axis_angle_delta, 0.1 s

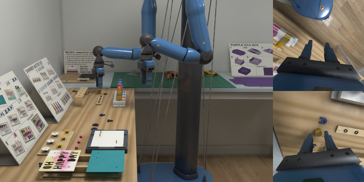R 356 -331 54, 0 0 -100, 11 99 0, 38. L 270 140 159, 0 0 -100, -6 100 0, 40. Base. Camera 1121 1676 536, -45 -86 -23, -89 46 1

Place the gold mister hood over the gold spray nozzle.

right position: 0.0 0.0 -1.6
left position: 0.0 0.0 0.0
base: 0.0 0.0 0.0
